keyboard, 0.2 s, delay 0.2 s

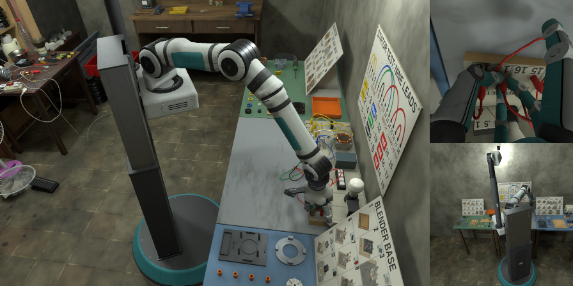R 308 970 736, 16 97 16, 79 -22 57, 7, tips 0 -9 141, 89 -29 145, 9 9 144, -8 11 144, -90 -29 145. Base. Camera 1017, -5 66 75, 100 7 0

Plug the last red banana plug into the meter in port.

> r2 z24 thumb 0 -9 4 index 3 -1 -3 middle 5 6 3 ring -4 6 3 little -3 -1 -2
